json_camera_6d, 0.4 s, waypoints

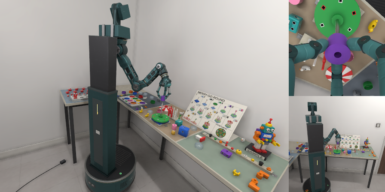R 157 7 1163, -9 95 31, -65 -29 71, 31, tips 0 -23 151, 22 13 151, -20 11 151. Base. Camera 1391, 9 -94 -32
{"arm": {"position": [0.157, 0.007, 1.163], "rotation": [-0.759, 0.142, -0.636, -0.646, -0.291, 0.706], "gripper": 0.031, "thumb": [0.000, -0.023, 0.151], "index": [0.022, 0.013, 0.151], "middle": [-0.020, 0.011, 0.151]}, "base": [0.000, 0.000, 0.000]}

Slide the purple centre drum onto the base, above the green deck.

{"arm": {"position": [0.150, 0.087, 1.188], "rotation": [-0.758, 0.142, -0.636, -0.646, -0.292, 0.705], "gripper": 0.016, "thumb": [0.000, -0.003, 0.142], "index": [-0.004, 0.000, 0.137], "middle": [0.005, -0.002, 0.137]}, "base": [0.000, 0.000, 0.000]}
